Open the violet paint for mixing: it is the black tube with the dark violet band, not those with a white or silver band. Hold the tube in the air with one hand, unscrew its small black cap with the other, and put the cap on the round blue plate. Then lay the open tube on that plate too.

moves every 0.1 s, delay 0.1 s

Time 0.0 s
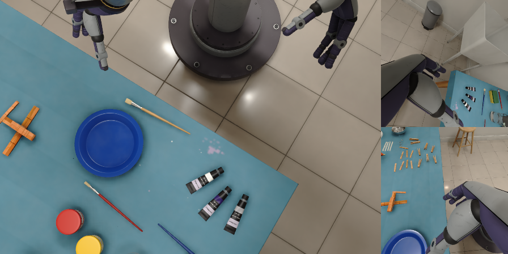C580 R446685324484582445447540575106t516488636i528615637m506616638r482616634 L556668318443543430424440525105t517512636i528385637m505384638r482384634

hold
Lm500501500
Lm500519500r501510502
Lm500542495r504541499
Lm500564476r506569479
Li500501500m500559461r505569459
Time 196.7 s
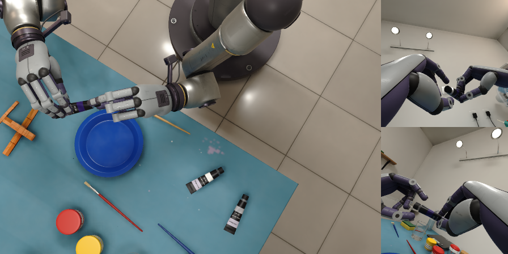C580 R434685290540550423509414449002t517539637i523558638m506557638r488554632 L451687293402509480503596526017t516470636i525421638m505453614r489469588

Lm500492507
Rr501496498 Lm500492507
Lm500491506
Lm500491506
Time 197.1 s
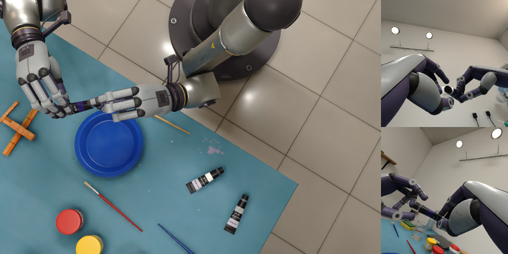C580 R434685290540550423509414449002t517539637i523558638m506557638r488554632 L451687293402509480503596526022t516470636i525421638m506443623r489469588

L500500501m500490505
L500502504m500491505
L499503508m500493504
L499503506m500495503
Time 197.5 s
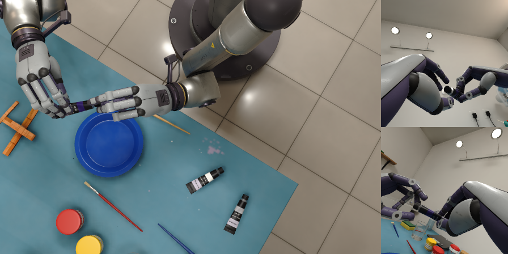C580 R434685290540550423509414449002t517539637i523558638m505557638r488554632 L451687294402509480503596526027t516470636i525421638m505431629r489469588

Lm500496503
Lm500497503
Lm500497503
Lt501493501m500497503
Lt501490501m500497503
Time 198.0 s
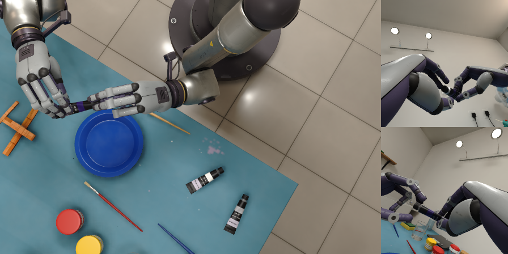C580 R434685290540550423509414449002t517539637i523558638m505557638r488554632 L451688295402509480503596526030t516470636i525421638m505425634r489469588

Lt501489500m500497502
Lt501490499m500497502
hold
hold
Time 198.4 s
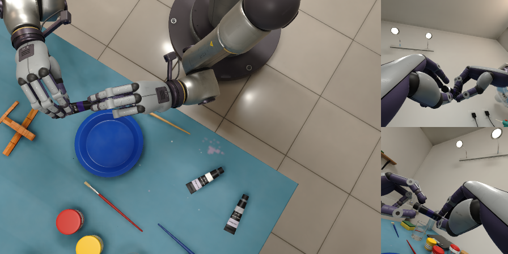C580 R434685290540550423509414449002t517539637i523558638m505557638r488554632 L451688295402509480503596526020t518457637i525421638m506421637r489469588

hold
Lt500499500
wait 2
Lt499497499
Rt502526490i499482492r500497499
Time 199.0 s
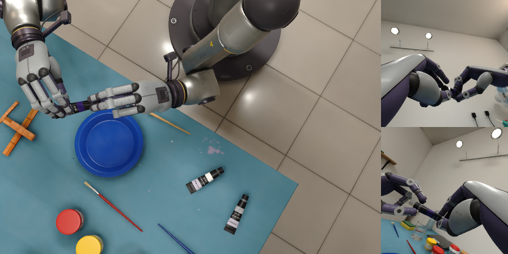C580 R434685290540550423509414449002t517539637i523558638m505557638r488554632 L451688295402509480503596526017t518455636i525421638m505421638r489469588

Lt499497499
Lt499496498
Lt499495498
L500500500t499496498
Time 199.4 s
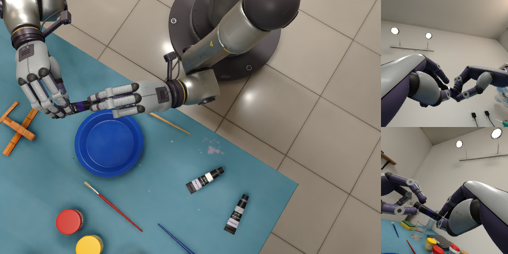C580 R434685290540550423509414449002t517539637i523559638m505557638r488554632 L451688295402509480503596526014t517452635i525421638m506421638r489469588

Lt500496498
Lt501496498
Lt502496498
Lt503497498
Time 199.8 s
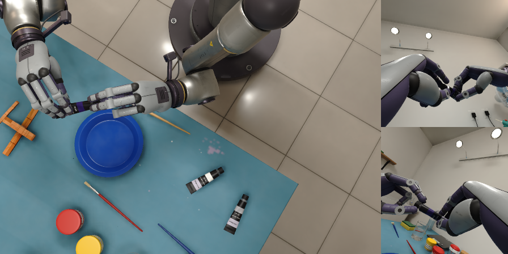C580 R434685290540550423509414449002t517539637i523559638m505557638r488553632 L451688295402509480503596526012t518450634i525421638m506421638r489469588

Lt502498499
hold
Lt500500501i500506500m500506500
Lt498500501i499505500
Lt497501502i499509499m500509499
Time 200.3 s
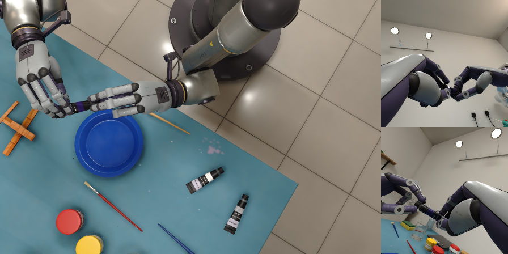C580 R434685290540550423509414449002t517539637i523559638m506557638r488553632 L451688295402509480503596526009t519451635i525425638m506425638r489469588

Lt496500501i499510498m500510497
Li499510497m500510496
Lt497498499i499511497m500508497
Lt498497498i499511496
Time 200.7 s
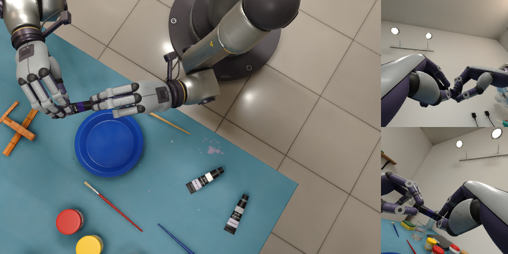C580 R434685290540550423509414449002t517539637i523558638m505557638r488554632 L451688295402509480503596526007t516456637i524433637m505430637r489469588

Lt499498498i499511496
Lt500496498i499511496
hold
hold
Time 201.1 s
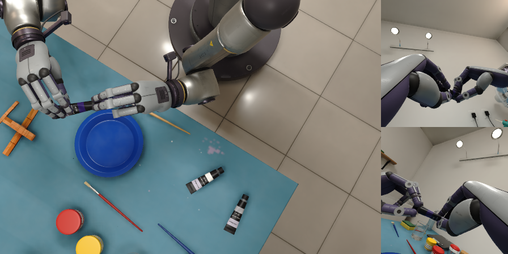C580 R434685290540550423509414449002t516539637i523558638m506557638r488554633 L451688295402509480503596526006t516458637i523438635m505432636r489469588

L500500499494501499500
L501500497488501497500
L501500496485501496500
L500499497482502496500
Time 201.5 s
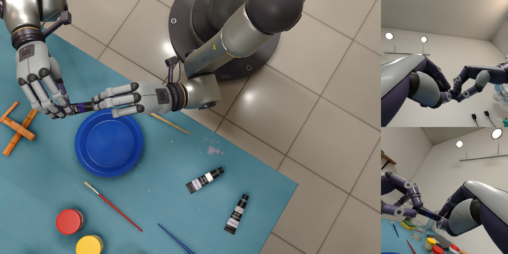C580 R434685290540550423509414449002t516539637i523558638m505557638r488554632 L451687294402509480507599513006t516459637i523439635m506433636r489469588

L501499497474503495500
L501499498469503494500
L501499499479502496500
L500499499492501499500
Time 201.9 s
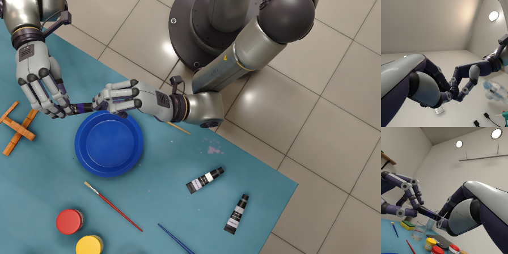C580 R434685290540550423509414449002t517539637i523558638m505557638r488553632 L451687293402509480514596477005t517459637i523441634m506433636r489469588

hold
L500500500
Lt501491498m500505501
Lt501486496i500506498m500511495
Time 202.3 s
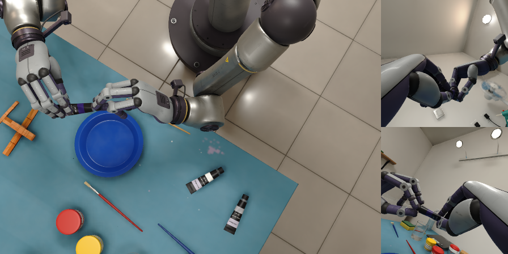C580 R434685290540550423509414449002t517539637i523558638m505557638r488553632 L451687294402509480514596476004t517458637i523441634m505433636r489469588

Lt501482495
Lt499480493m500510493
Lt497477491
Lt495477489
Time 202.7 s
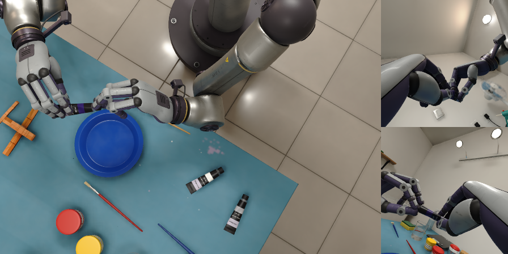C580 R434685290540550423509414449002t517539637i523558638m506557638r488553632 L451687294402509480514596476000t520454637i523443634m506434636r489469588

Lt492478489
hold
Rt500526489i498481491m500497498
hold
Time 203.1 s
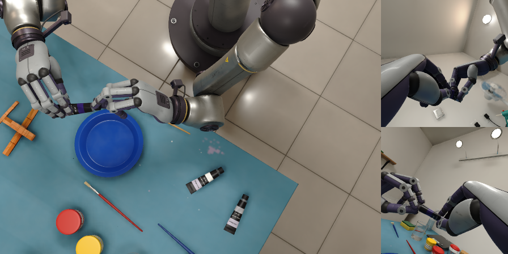C580 R434685290540550423509414449002t517539637i523559638m506557638r488552632 L451687294402509480514596476000t518451635i523445633m505430636r489469588

hold
Lt500513502i500495500m500495499
Lt502512501
Lt504512501i500495500m500495499
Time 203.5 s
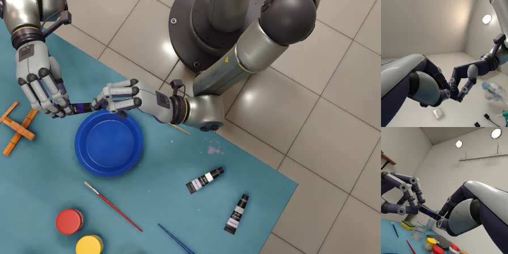C580 R434685290540550423509414449002t517539637i523559638m506557637r488553632 L451687294402509480513596476007t518458636i523442633m505427636r489469588

Lt502514501i501495500m500493500
Lt498510501i500495500m500495501
Lt497504501i501495500m500498501
Lt497499500i501494500
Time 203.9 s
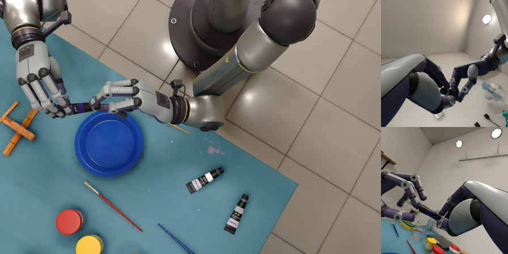C580 R434685290540550423509414449002t517539637i523559638m505557637r488553632 L451687293402509480513596476026t519471637i524436633m506421636r489469588

Li501492501
Lt499499500i501490503
Li501489503
L500500500i500495502m500500501
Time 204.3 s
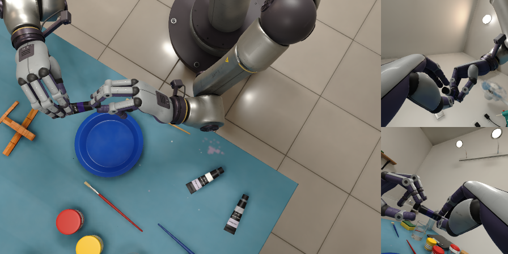C580 R434685290540550423509414449002t516539637i523559638m506557637r488554633 L451687293402509480513596476029t517469637i525425635m505422636r489469588

Li500498502
hold
Lt499504501i500495502m500498501
Lt499517502i501487503m500489502
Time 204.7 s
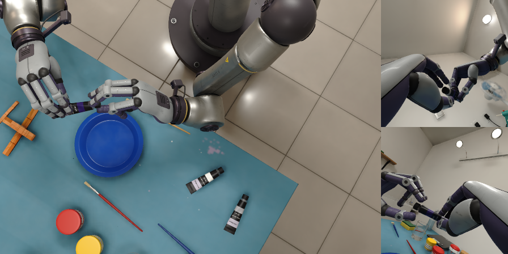C580 R434685290540550423509414449002t516539637i523559638m506557637r488554633 L451687293402509480513596476031t517470637i525422638m506421637r489469588

Lt499532501i502474502m500476502
Lt500537498i503468499m500469501
Lt501528496m500474498
Li501488497m500485498
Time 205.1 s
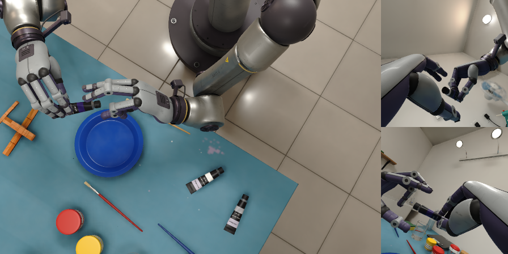C580 R434685290540550423509414449002t516539637i523559638m506557637r488554633 L451687293402509480513596476101t516507637i528389638m505390639r489469588

hold
hold
L500499499495502500500t500494501i500503501m500503500
L499498498488504499500t500488501i499508501m500509500
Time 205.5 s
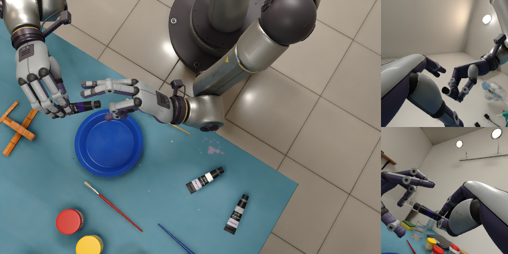C580 R434685290540550423509414449002t516539637i523559638m505557637r488554633 L451687293402508481513595473105t517511636i528386638m506385638r489469588

L500499498473505495500t499485501i499511500m500512500
L500499500458504492500t499488500i499510500m500512500
L501499500450504492500t500489500i499509499m500512500
L501500500449504491500t500488500i499511500m500512500
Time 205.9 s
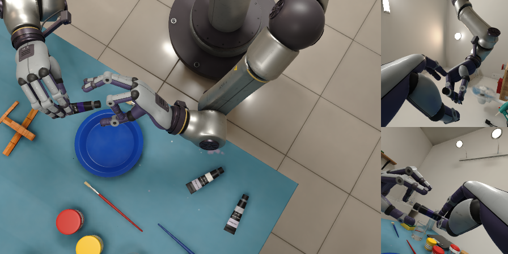C580 R434685290540550423509414449002t516539637i523559638m506557637r488554633 L450686293402508483518566427079t516494637i527399638m505400638r489469588

L501500499449504491500t500487500i499511500m500512500
L500500499449504491500t500489500i499512500m500512500
L500500499450504491500t500490500i499511500m500512500
L500499500450504490500t500491500i499512500m500512500
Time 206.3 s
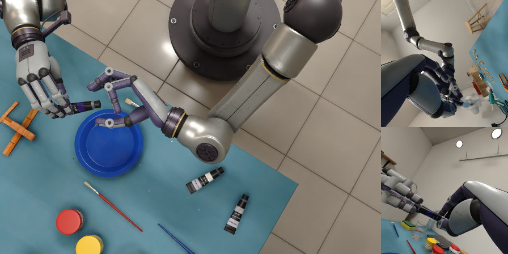C580 R434685290540550423509414449002t516539637i523559638m505557637r488554633 L451686293402507483517494402049t516480637i526413638m505415638r489469588

L500500501450504490500t500491500i499512500m500512500
L500499501450504491500t500492500i499506500m500505500
L500499500449504491500t500497500i499506500m500505500
L500499500453504491500i500502500m500501500
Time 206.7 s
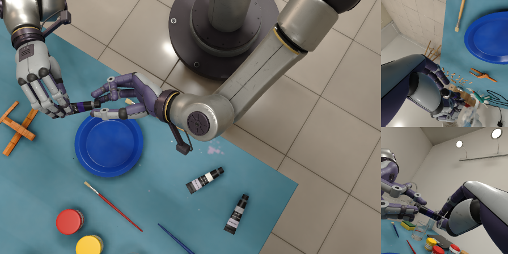C580 R434685290540550423509414449002t516539637i523559638m505557637r488554633 L451686293402507483506426433030t516471637i525424638m505425638r489469588

L501499500471502493500t500496499i500505499m500504499r500501498
L501500500490500497500t500498500i500501500m500501500r500501500
Lt500499500r500500501
hold
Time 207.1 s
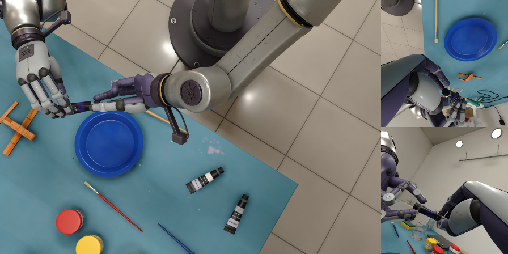C580 R434685290540550423509414449002t516539637i523559638m505557637r488554633 L451686293402508483501411455026t516469637i524427638m506427638r489470588

Rt501525490i498480491m500498499 Lr500499500
hold
hold
L499498501t500495500i499506500m500505500
L498497502
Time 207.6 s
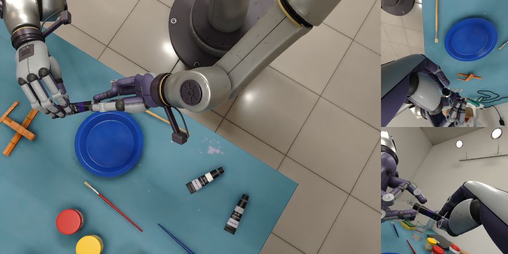C580 R434685290540550423509414449002t516539637i523558638m506558638r488554633 L451686293402508483501411454026t516470637i524427638m505427638r489469588

L499497501t500495500i499506500m500505500
Lt500495500i499506500m500505500
Lt500495500i499506500m500505500
Lt500495500i500501499m500505500
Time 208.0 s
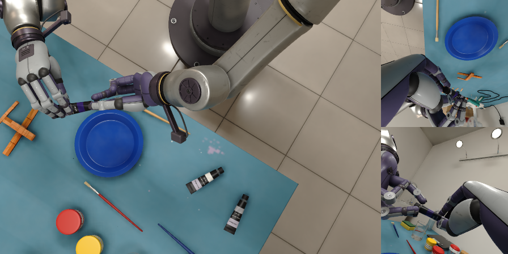C580 R434685290540550423509414449002t517539637i523559638m505558638r488554633 L451685294402508483501411454012t517463637i524434639m506434638r489469588

Lt500500499m500505500
Lm500505500
Lt500501500m500506500
Lt500494499i500503499m500502498
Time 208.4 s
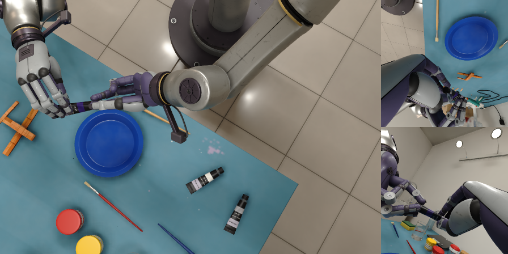C580 R434685290540550423509414449002t517539637i523559638m505558638r488554633 L450685294402508483501411454009t517463636i524433638m506440638r489469588

Lt501487497i499506499m500504497r500502496
Lt501485495i499508498m500505496r500502495
Lt502485495i499510497m500507496r500501495
Lt502484494i499512495m500507496r500501495
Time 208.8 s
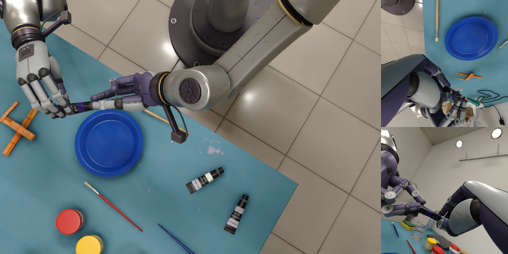C580 R434685290540550423509414449002t516539637i523558638m506558638r488554633 L450685294402508483501411454004t516459636i524433638m506443636r489471584

Li499513495r500501495
L500500500t502484494i499514495m500503499r500501495
Lr500501495
Lr500501495
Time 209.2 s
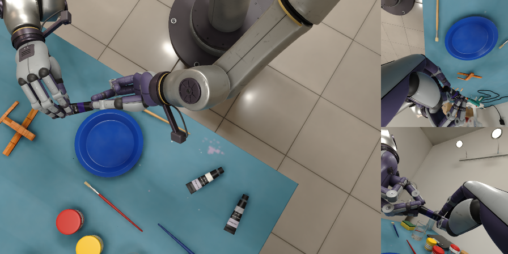C580 R434685290540550423509414449002t516539637i523558638m506558638r488554633 L450685294402508483501411454002t516458636i524433638m505445635r489472578

Lm500504496r500500496
hold
Lm500505496
Lm500506495
Lm500507494
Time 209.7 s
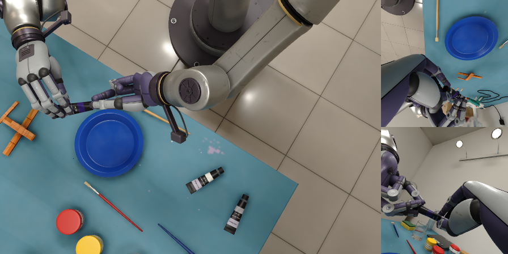C580 R434685290540550423509414449002t516539637i523558638m505558638r488554633 L450685293402508483501411454001t516458636i524433638m505448633r489472573

Lm500507494
hold
Lm500498502
hold
hold
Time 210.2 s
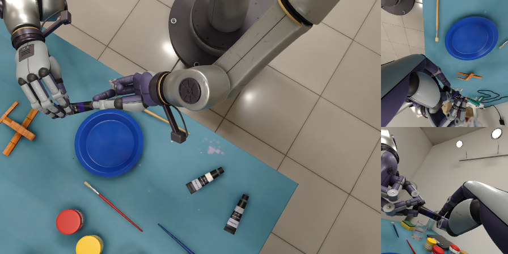C580 R434685290540550423509414449002t516539637i523558638m506558638r488555633 L450685294402508483501411454000t516458636i524433638m506451630r489472573

L500499498506500498500m500498502
L500498497512500496500m500497503
L500499496515500494500m500496503
L500500496515500494500
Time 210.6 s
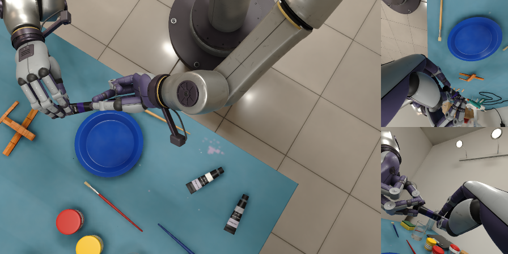C580 R434685290540550423509414449002t516539637i523559638m505558638r488554633 L450685293402514484497417445000t515457635i524432638m505450631r489472573

L500500495515500494500
L500500496514500495500
L500501497509500497500
hold
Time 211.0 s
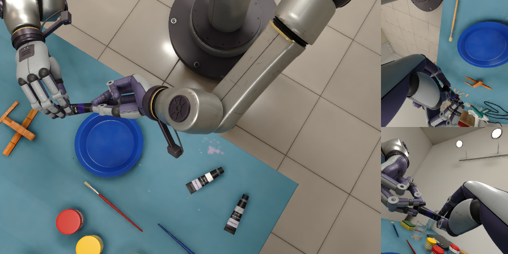C580 R434685290540550423509414449002t516539637i523559638m505558638r488554632 L450685291404525488491431429000t514456635i524432638m505448632r489472573

hold
hold
L500501498507500500500
L500501497515500501500
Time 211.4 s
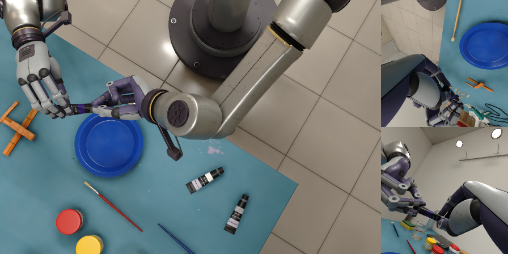C580 R434685290540550423509414449002t516539637i523559638m505558637r488554632 L450685291404525489491432427000t514456635i524432638m505448632r489472573

L500501496519500502500
L500501497518500502500m500503498
L501501498511501501500m500505496
Lm500507495
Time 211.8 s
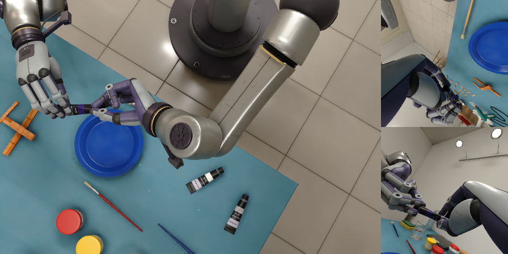C580 R434685290540550423509414449002t517540637i523559638m505557637r488554632 L451686290403525495492452413000t513456635i524432638m505448632r489472573

L500500500t506487495m500507495
Lm500505496
L500500500501500500500m500502499
L501502500508499502500
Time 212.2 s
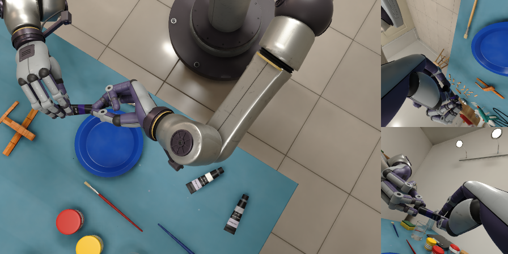C580 R434685290540550423509414449002t517540637i523559638m506557637r488554632 L450686290403525496491454412000t513456635i524432638m506449631r489472573

L501503499515499504500
L501504499518499504500m500501500
L501504499517499504500m500501499
L501503500511500503500m500502499
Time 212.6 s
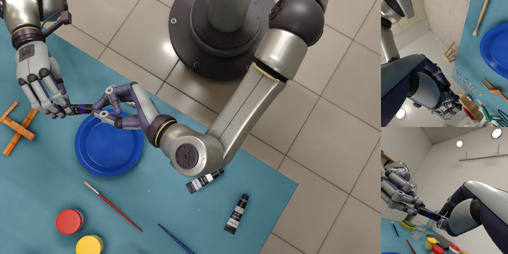C580 R434685290540550423509414449002t517540637i523559638m505557637r488554632 L451687290402520500495475403000t512456634i524433638m505449632r489472573

hold
hold
Lm500503498
L500501500501500500500
L500501500506499501500
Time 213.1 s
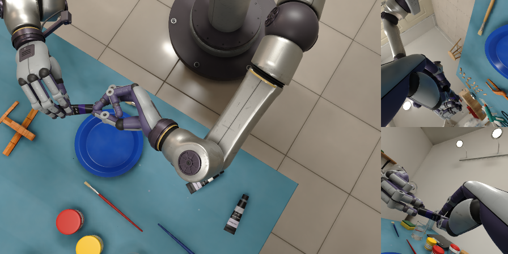C580 R434685290540550423509414449002t517540637i523559638m505558638r488554633 L451687290402519501495478403000t512456634i524433638m506449631r489472573

L501502500510499502500m500501500
L501502500508499501500
Lm500501499
L500500500501500500500m500502498
